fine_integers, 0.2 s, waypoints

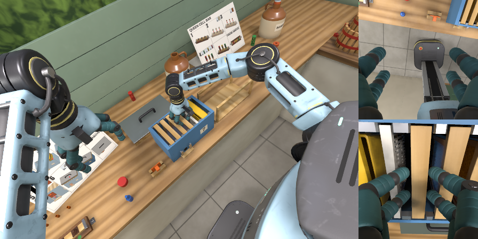R 560 -180 993, 0 0 -100, 13 99 0, 24, tips 19 -19 131, 19 21 131, -19 20 131, -19 -20 131. L 482 150 1329, 6 0 -100, -2 -100 0, 82, tips 19 48 131, 19 -50 131, -19 -50 131, -19 50 131. Base. Camera 178 133 1673, 46 -36 -81, -75 -64 -15
55980,-18042,99286,-2053,-31324,42,2369,1861,-1880,13079,1857,2109,13102,-1857,1985,13129,-1857,-1975,13146,48192,15029,132879,-31384,275,-962,8174,1857,4795,13102,1857,-4999,13115,-1857,-4999,13115,-1857,4999,13114,0,0,0

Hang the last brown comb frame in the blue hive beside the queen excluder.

56003,-17956,101165,-2190,-31319,59,2538,1868,-1972,13081,1857,2201,13090,-1857,2094,13127,-1857,-2097,13140,48401,13562,126205,-31437,513,-1514,6220,1857,3595,13102,1857,-3799,13115,-1857,-3799,13115,-1857,3799,13114,2,11,2
